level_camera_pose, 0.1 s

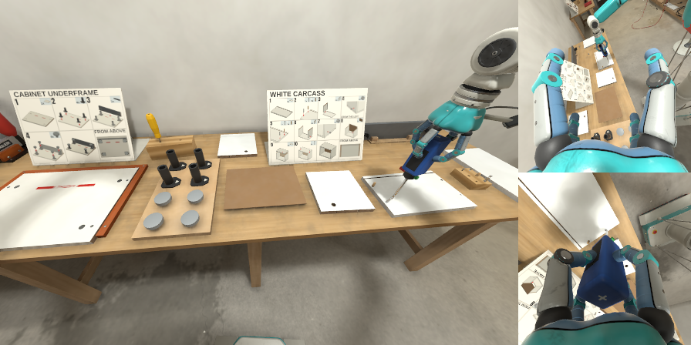R 431 257 365, 0 100 2, -95 1 -30, 34, tips 0 -23 121, 23 0 121, 0 24 121, -24 0 121. L -177 -122 295, 88 47 5, 24 -36 -90, 126, tips 0 73 123, 73 0 123, 0 -73 123, -73 0 123. Base. Head 2 42. Camera 481, 0 67 74, 100 0 0
R608564341500600502405501470034t500500500i500500500m500500500r500500500 L456469324588547505524464410126t500500500i500500500m500500500r500500500 B500500500 E500500

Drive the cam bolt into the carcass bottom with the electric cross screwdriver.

R608568340500600501405500470020t500539470i453502453m500451453r548500453 L456470324588547505524464410126
